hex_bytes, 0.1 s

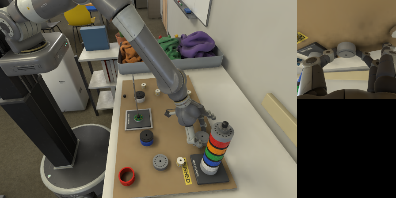R 187 587 417, 45 87 -22, 44 0 90, 53, tips 0 -40 176, 30 110 169, 0 37 178, -30 108 170. Base. Camera 626, -3 67 75, 100 5 0

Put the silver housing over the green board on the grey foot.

7D780C784800800800BF880080080080082E7E9800800800800800800800800800
